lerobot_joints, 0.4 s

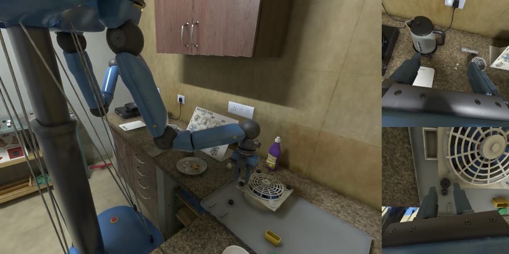R joints 56 13 93 0 -106 122, 326 -575 846, 0 0 -100, 4 -100 0, 33. L joints 28 10 134 27 -104 158, 513 338 1087, 70 -12 -71, -16 -99 0, 94. Torso joints 696. Base. Camera -283 -775 1326, 73 57 -39, 63 -78 3
{"right_j1.pos": 55.6, "right_j2.pos": 13.3, "right_j3.pos": 93.2, "right_j4.pos": -0.1, "right_j5.pos": -106.2, "right_j6.pos": 121.9, "right_grip.pos": 35, "left_j1.pos": 28.3, "left_j2.pos": 9.8, "left_j3.pos": 134.4, "left_j4.pos": 26.7, "left_j5.pos": -104.1, "left_j6.pos": 158.4, "left_grip.pos": 100, "t1.pos": 695.7, "forward.pos": 0.0, "left.pos": 0.0, "turn_left.pos": 0.0}

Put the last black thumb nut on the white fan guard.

{"right_j1.pos": 56.7, "right_j2.pos": 11.9, "right_j3.pos": 94.4, "right_j4.pos": -0.2, "right_j5.pos": -106.2, "right_j6.pos": 74.0, "right_grip.pos": 35, "left_j1.pos": 28.3, "left_j2.pos": 9.8, "left_j3.pos": 134.4, "left_j4.pos": 26.7, "left_j5.pos": -104.1, "left_j6.pos": 158.4, "left_grip.pos": 100, "t1.pos": 695.7, "forward.pos": -0.1, "left.pos": 0.2, "turn_left.pos": 0.0}
